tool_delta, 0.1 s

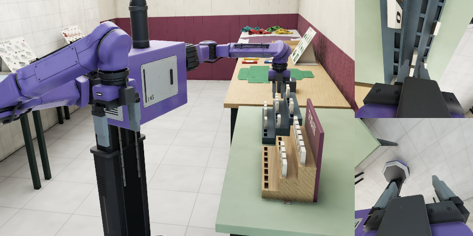R -149 318 786, 0 100 0, -58 0 -81, 94. L 450 495 1617, 1 100 -1, -98 1 22, 26. Base. Camera 648, -1 34 94, 100 4 0

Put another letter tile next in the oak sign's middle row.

R500500500500500500500 L430500502500499500500 B500500500
